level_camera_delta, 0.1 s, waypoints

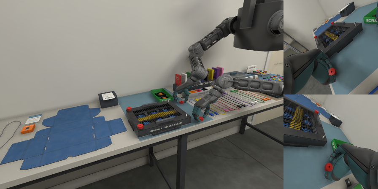R 241 471 978, 0 100 1, -94 0 33, 38, tips 15 21 124, 21 74 125, 4 74 125, -13 75 122. L 300 470 756, 0 100 -1, 98 0 22, 28, tips 16 -28 123, 21 -69 125, 4 -73 125, -13 -75 122. Base. Camera 1292, -2 38 92, 100 6 0

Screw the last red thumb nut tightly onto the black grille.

R500504500500500500502t500498500i500501500m500500501r500500500 L500504502500500500511t499508501i500495500m500498500r500499500 B500500500
